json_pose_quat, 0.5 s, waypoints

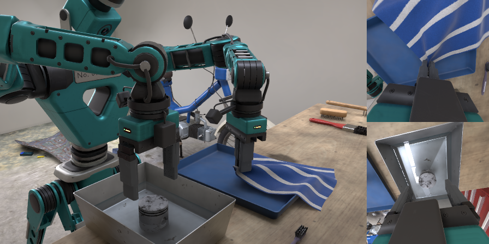R 513 -191 106, 0 0 -100, 0 -100 0, 86. L 545 65 55, 0 0 -100, 88 -48 0, 7. Camera 900 -547 386, -63 71 -31, 75 66 0
{"right": {"position": [0.513, -0.191, 0.106], "rotation": [0.000, 1.000, 0.000, 0.000], "gripper": 0.086}, "left": {"position": [0.545, 0.065, 0.055], "rotation": [0.001, -0.861, -0.509, -0.002], "gripper": 0.007}}

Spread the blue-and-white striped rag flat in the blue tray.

{"left": {"position": [0.503, 0.042, 0.043], "rotation": [0.000, -0.889, -0.458, 0.001]}}
